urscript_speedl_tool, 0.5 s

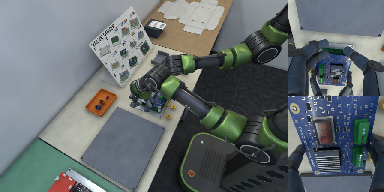R 32 724 546, -3 100 2, 89 3 -46, 123, tips 0 -71 145, 12 70 146, -12 69 146. L -38 654 416, 0 100 0, -89 0 47, 29, tips 0 23 146, 12 -23 147, -12 -23 147. Base. Camera 766, -4 81 58, 100 5 0

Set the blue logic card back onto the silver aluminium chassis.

speedl(in_tool([0.000, 0.001, 0.015, 0.00, 0.00, 0.00]), a=5) # right
rq_move(36) # right
set_thumb([0.000, 0.000, 0.000]) # right
set_index([0.000, 0.000, 0.000]) # right
set_middle([0.000, 0.000, 0.000]) # right
speedl(in_tool([0.000, 0.000, 0.000, 0.00, 0.00, 0.00]), a=5) # left
rq_move(197) # left
set_thumb([0.000, 0.000, 0.000]) # left
set_index([0.000, 0.000, 0.000]) # left
set_middle([0.000, 0.000, 0.000]) # left
set_base([0.000, 0.000, 0.000])
